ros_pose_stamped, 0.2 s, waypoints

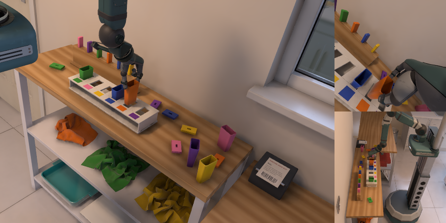R 526 -14 149, 0 -6 -100, 100 3 0, 33, tips 15 13 124, 16 78 125, 6 45 66. Camera -194 -680 737, 67 46 -58, 64 -75 15
pose: {position: {x: 0.5256, y: -0.0143, z: 0.1490}, orientation: {x: 0.697, y: 0.717, z: -0.022, w: 0.022}}
gripper: {position: 0.0328}
thumb: {thumb_x: 0.0152, thumb_y: 0.0134, thumb_z: 0.1245}
index: {index_x: 0.0156, index_y: 0.0778, index_z: 0.1253}
middle: {middle_x: 0.0065, middle_y: 0.0447, middle_z: 0.0659}

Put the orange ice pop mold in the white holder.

pose: {position: {x: 0.5261, y: -0.0152, z: 0.1409}, orientation: {x: 0.699, y: 0.714, z: -0.023, w: 0.023}}
gripper: {position: 0.0179}
thumb: {thumb_x: 0.0160, thumb_y: 0.0197, thumb_z: 0.1233}
index: {index_x: 0.0161, index_y: 0.0715, index_z: 0.1246}
middle: {middle_x: 0.0065, middle_y: 0.0442, middle_z: 0.0662}
